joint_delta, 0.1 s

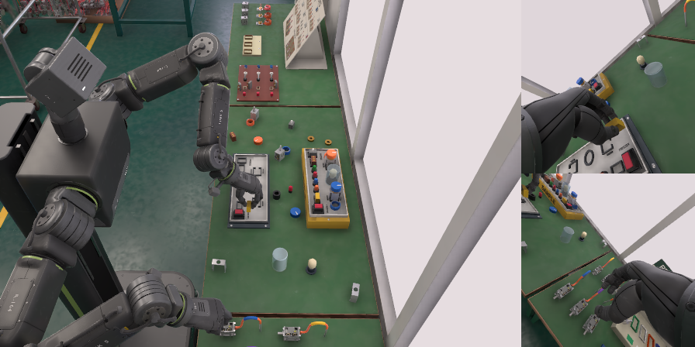R joints 120 103 -105 131 85 -69 16, 388 -367 191, 0 1 -100, 97 25 0, 28, tips 12 19 104, 20 59 106, 5 60 105, -8 34 55, -18 33 50. L joints 115 19 -121 121 60 -69 114, 463 22 112, 1 -1 -100, -100 -5 -1, 7, tips 13 -28 104, 21 -47 106, 6 -48 105, -8 -35 47, -18 -35 43. Torso joints 719. Base. Camera 494 -762 1090, 0 68 -74, 100 1 1

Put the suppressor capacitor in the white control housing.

R501498501498501499500501t500500500i500500500m500500500r500500500l500500500 L513590448598437502514493t503477491i496512495m499511495r500500500l500500500 T499 B500500500
